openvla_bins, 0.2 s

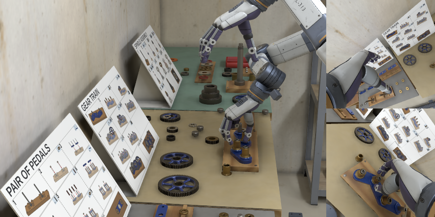R 235 97 1701, 2 94 33, -99 7 -14, 33, tips 15 23 124, 24 71 125, 6 71 125, -10 41 64, -22 39 59. L 158 -123 1275, 2 94 33, 99 3 -14, 96, tips 15 12 123, 21 -106 124, 4 -106 125, -13 -107 122, -28 -104 102. Base. Camera 727, -2 -94 -33

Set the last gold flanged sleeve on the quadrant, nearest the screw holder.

127 119 124 128 128 128 89 128 128 128 128 128 128 128 128 129 128 128 129 128 128 128 128 128 128 128 128 128 255 128 128 128 128 128 128 128 128 128 128 128 128 128 128 128 128 128 128
